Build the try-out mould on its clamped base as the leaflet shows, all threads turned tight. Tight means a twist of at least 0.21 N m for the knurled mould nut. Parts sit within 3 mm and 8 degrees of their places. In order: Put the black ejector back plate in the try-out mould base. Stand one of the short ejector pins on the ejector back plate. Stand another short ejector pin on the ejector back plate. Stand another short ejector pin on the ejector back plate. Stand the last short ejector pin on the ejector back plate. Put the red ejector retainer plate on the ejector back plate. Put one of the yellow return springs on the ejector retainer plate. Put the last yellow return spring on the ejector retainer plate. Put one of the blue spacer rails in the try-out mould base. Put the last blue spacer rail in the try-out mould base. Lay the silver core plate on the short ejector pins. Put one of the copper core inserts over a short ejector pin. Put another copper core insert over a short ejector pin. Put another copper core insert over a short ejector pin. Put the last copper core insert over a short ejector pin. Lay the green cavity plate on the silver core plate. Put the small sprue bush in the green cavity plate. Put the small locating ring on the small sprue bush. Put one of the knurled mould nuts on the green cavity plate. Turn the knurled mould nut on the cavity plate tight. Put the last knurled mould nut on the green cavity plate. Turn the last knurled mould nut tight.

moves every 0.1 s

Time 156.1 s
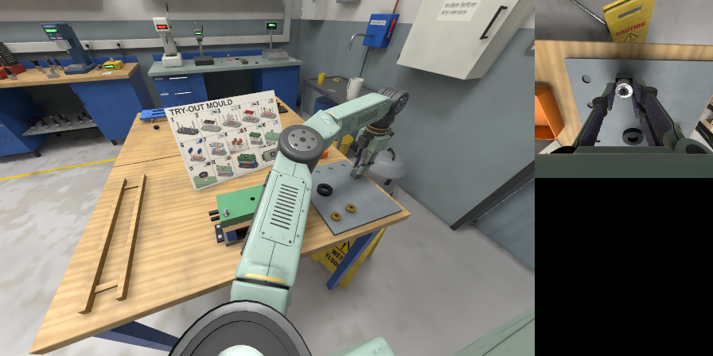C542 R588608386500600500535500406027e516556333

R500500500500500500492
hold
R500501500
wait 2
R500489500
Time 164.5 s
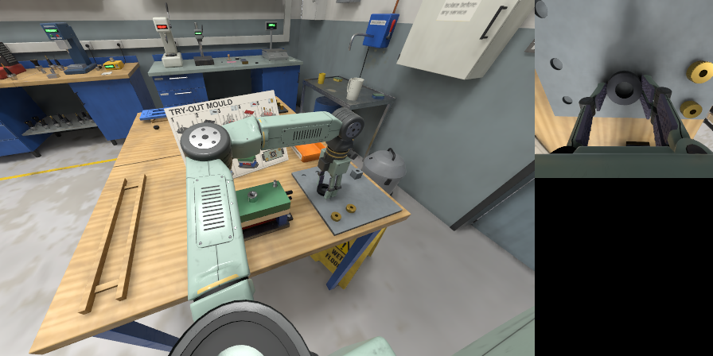C542 R553616366500600500536500407054e469554331

hold
R500500500500500500493
R500500500500500500504
hold
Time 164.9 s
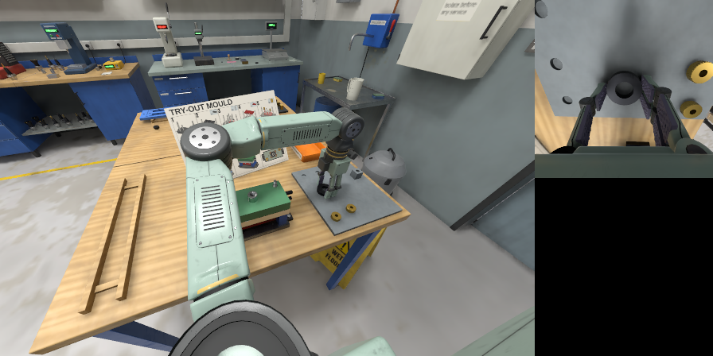C542 R553616366500600500536500407054e469554331

hold
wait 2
R499489499
R498476499
R494462497
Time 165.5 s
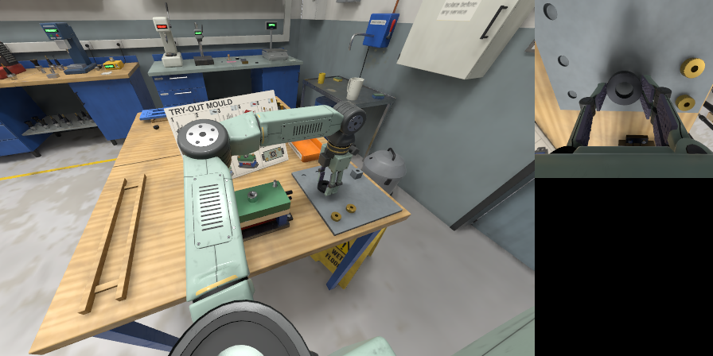C542 R552609366500600501536500407054e468552331

R489455494
R484452491
R479452489
R473457486
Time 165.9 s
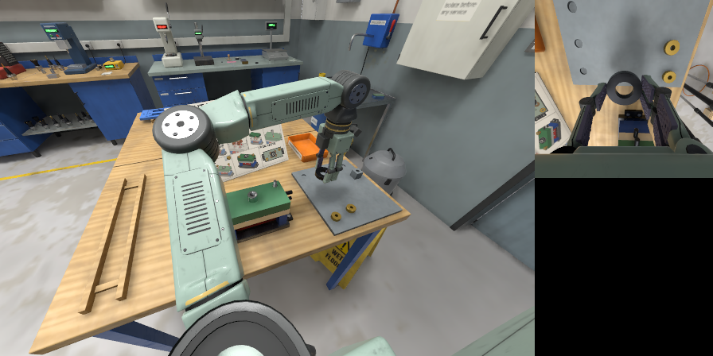C542 R545590362500600501536501407054e464543326

R468460483
R463469480
R458476478
R454484476
